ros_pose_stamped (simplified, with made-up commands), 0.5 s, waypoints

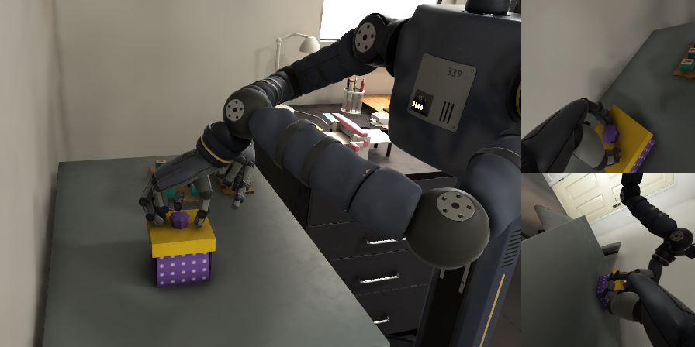R 458 -172 71, 55 11 -83, 20 95 26, 0, tips 33 78 94, 29 110 121, 6 40 64, -10 38 59, -22 37 55. L 584 -63 102, 0 -1 -100, -85 52 0, 48, tips 15 -15 124, 23 -77 125, 7 -78 125, -10 -40 63, -21 -39 56. Base. Camera 816 623 519, -44 -80 -41, -89 46 7
right_pose: {position: {x: 0.4585, y: -0.1720, z: 0.0712}, orientation: {x: 0.133, y: 0.947, z: 0.097, w: 0.275}}
right_gripper: {position: 0.0000}
right_thumb: {thumb_x: 0.0332, thumb_y: 0.0781, thumb_z: 0.0941}
right_index: {index_x: 0.0293, index_y: 0.1097, index_z: 0.1211}
right_middle: {middle_x: 0.0055, middle_y: 0.0401, middle_z: 0.0642}
right_ring: {ring_x: -0.0097, ring_y: 0.0375, ring_z: 0.0586}
right_little: {little_x: -0.0220, little_y: 0.0373, little_z: 0.0545}
left_pose: {position: {x: 0.5838, y: -0.0627, z: 0.1024}, orientation: {x: 0.489, y: -0.872, z: 0.003, w: 0.002}}
left_gripper: {position: 0.0476}
left_thumb: {thumb_x: 0.0147, thumb_y: -0.0151, thumb_z: 0.1237}
left_index: {index_x: 0.0234, index_y: -0.0774, index_z: 0.1250}
left_middle: {middle_x: 0.0066, middle_y: -0.0781, middle_z: 0.1246}
left_ring: {ring_x: -0.0101, ring_y: -0.0405, ring_z: 0.0631}
left_little: {little_x: -0.0214, little_y: -0.0390, little_z: 0.0560}
base: {forward: 0.0000, left: 0.0000, turn_left: 0.000}

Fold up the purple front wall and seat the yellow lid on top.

right_pose: {position: {x: 0.4587, y: -0.1721, z: 0.0710}, orientation: {x: 0.133, y: 0.947, z: 0.097, w: 0.275}}
right_thumb: {thumb_x: 0.0333, thumb_y: 0.0777, thumb_z: 0.0945}
right_index: {index_x: 0.0294, index_y: 0.1097, index_z: 0.1211}
right_middle: {middle_x: 0.0056, middle_y: 0.0400, middle_z: 0.0650}
right_ring: {ring_x: -0.0098, ring_y: 0.0376, ring_z: 0.0585}
right_little: {little_x: -0.0218, little_y: 0.0373, little_z: 0.0545}
left_pose: {position: {x: 0.5842, y: -0.0625, z: 0.1437}, orientation: {x: 0.489, y: -0.872, z: 0.002, w: 0.002}}
left_gripper: {position: 0.0247}
left_thumb: {thumb_x: 0.0147, thumb_y: -0.0187, thumb_z: 0.1247}
left_index: {index_x: 0.0233, index_y: -0.0739, index_z: 0.1259}
left_middle: {middle_x: 0.0058, middle_y: -0.0738, middle_z: 0.1253}
left_ring: {ring_x: -0.0100, ring_y: -0.0406, ring_z: 0.0660}
left_little: {little_x: -0.0207, little_y: -0.0393, little_z: 0.0595}
base: {forward: -0.0002, left: 0.0000, turn_left: 0.000}
